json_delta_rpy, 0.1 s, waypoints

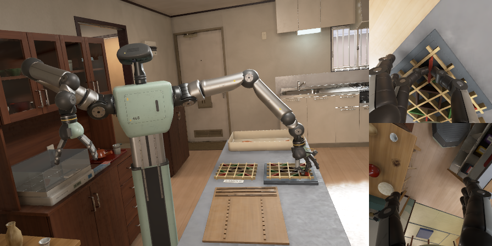R 444 -326 357, 0 0 -100, 0 100 0, 126, tips 0 -75 145, 23 74 147, 0 74 147, -23 74 147. L 350 767 52, 3 14 -99, 27 -95 -13, 0, tips 0 9 144, 23 -78 145, 0 -9 146, -23 -78 146. Base. Camera 1659 -128 687, -96 20 -20, 23 97 -11

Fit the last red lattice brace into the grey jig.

{"right": {"position": {"x": 0.4, "y": -0.8, "z": -0.4}, "rotation": {"roll": 0.1, "pitch": -0.1, "yaw": 0.0}}, "left": {"position": {"x": 1.3, "y": -0.5, "z": -5.2}, "rotation": {"roll": -0.8, "pitch": 2.5, "yaw": 0.2}, "thumb": {"thumb_x": 0.0, "thumb_y": -18.6, "thumb_z": -10.8}, "index": {"index_x": 0.0, "index_y": -0.7, "index_z": -0.3}, "middle": {"middle_x": 0.0, "middle_y": 28.4, "middle_z": -17.4}, "ring": {"ring_x": 0.0, "ring_y": 0.1, "ring_z": 0.1}}, "base": {"forward": 0.1, "left": 0.1, "turn_left": -0.1}}
